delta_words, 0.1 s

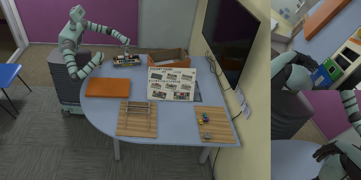R -321 1287 1721, 1 100 0, -7 0 100, 53, tips 13 6 104, 20 72 105, 5 72 106. L -71 1360 1926, 2 100 -1, -18 1 98, 37, tips 11 -15 104, 20 -64 105, 6 -65 106. Base. Camera 1419, 1 68 73, 100 -2 0

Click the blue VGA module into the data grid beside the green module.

R right 1 down 1 tipaway 0 close 1t500500500i500500500m500500500 L left 1 down 9 away 1 tipaway 0 close 15t506456480i497524493m499524490 B500500500
